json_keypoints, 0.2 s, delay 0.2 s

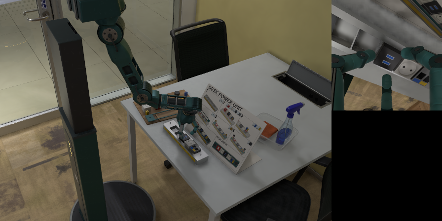R 415 -104 76, 1 -2 -100, 8 -100 2, 52, tips 0 -30 150, 31 18 152, -32 18 152. Base. Camera -359 -1269 1323, 38 69 -62, 88 -47 2
{"arm": {"points": [413.8, -102.1, 196.1, 412.5, -68.7, 75.4, 418.2, -140.0, 76.8], "thumb": [0.0, -29.8, 150.3], "index": [30.8, 17.8, 151.8], "middle": [-31.9, 18.4, 152.0]}, "base": [0.0, 0.0, 0.000]}

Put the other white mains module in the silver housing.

{"arm": {"points": [407.9, -25.7, 220.3, 429.0, 13.6, 101.8, 432.6, -67.2, 103.2], "thumb": [0.0, -39.0, 151.8], "index": [33.1, 19.4, 151.7], "middle": [-33.9, 19.4, 153.0]}}
